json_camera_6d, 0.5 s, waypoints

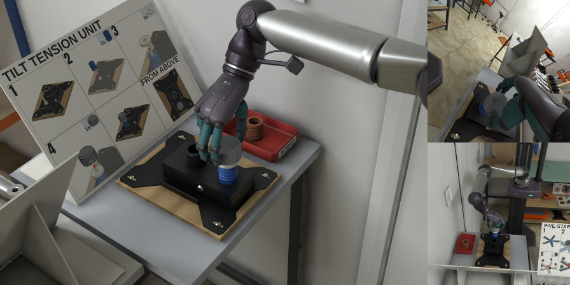R 25 9 1062, 5 77 64, -66 51 -55, 60, tips 15 9 124, 24 84 125, 6 85 125, -10 40 66, -22 39 59. Camera 819, -6 -77 -64
{"arm": {"position": [0.025, 0.009, 1.062], "rotation": [0.751, 0.393, -0.530, -0.658, 0.509, -0.555], "gripper": 0.060, "thumb": [0.015, 0.009, 0.124], "index": [0.024, 0.084, 0.125], "middle": [0.006, 0.085, 0.125], "ring": [-0.010, 0.040, 0.066], "little": [-0.022, 0.039, 0.059]}}

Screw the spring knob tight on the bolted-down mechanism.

{"arm": {"position": [0.024, 0.010, 1.062], "rotation": [0.437, 0.555, -0.708, -0.898, 0.322, -0.302], "gripper": 0.033, "thumb": [0.016, 0.026, 0.123], "index": [0.023, 0.075, 0.125], "middle": [0.006, 0.075, 0.124], "ring": [-0.010, 0.040, 0.063], "little": [-0.021, 0.040, 0.057]}}
